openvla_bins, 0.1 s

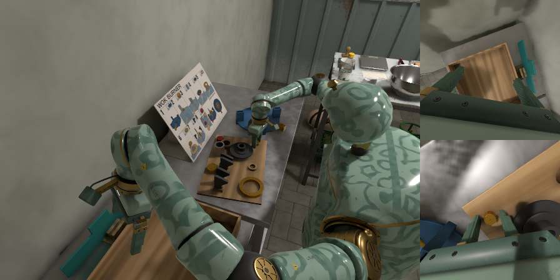R 217 12 1199, 3 76 65, -54 56 -63, 42. L -185 192 565, -24 85 46, -56 -51 65, 110. Base. Camera 815, -3 -76 -65

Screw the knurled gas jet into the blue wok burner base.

128 128 128 128 128 128 5 128 128 128 128 128 128 255 128 128 128
